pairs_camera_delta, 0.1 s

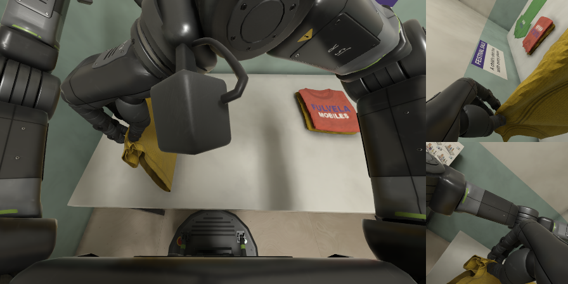R -136 -13 218, -28 50 82, -96 -17 -23, 1, tips 15 36 125, 22 52 126, 5 52 125, -13 47 122, -27 49 109. L -148 -374 438, 25 11 96, -96 18 23, 0, tips 17 -44 125, 20 -60 125, 1 -49 127, -12 -47 122, -27 -50 109. Base. Head 0 50. Camera 459, 0 -52 -85

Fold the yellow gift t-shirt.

R: position x=+0 y=-13 z=-21 rotation rx=+0.0 ry=-1.2 rz=+0.7 grip=-1 thumb thumb_x=+5 thumb_y=+36 thumb_z=-18 index index_x=-2 index_y=-21 index_z=-10 middle middle_x=-1 middle_y=-10 middle_z=-5 ring ring_x=+0 ring_y=+0 ring_z=+0 little little_x=+0 little_y=+0 little_z=+0 | L: position x=+0 y=-13 z=-21 rotation rx=+0.9 ry=+1.3 rz=-0.8 thumb thumb_x=+3 thumb_y=-34 thumb_z=-18 index index_x=+0 index_y=+17 index_z=-6 middle middle_x=+4 middle_y=+12 middle_z=-6 little little_x=+0 little_y=+0 little_z=+0 | base forward=+0 left=+0 turn_left=+0.0 | head pan=+0.2 tilt=+0.0
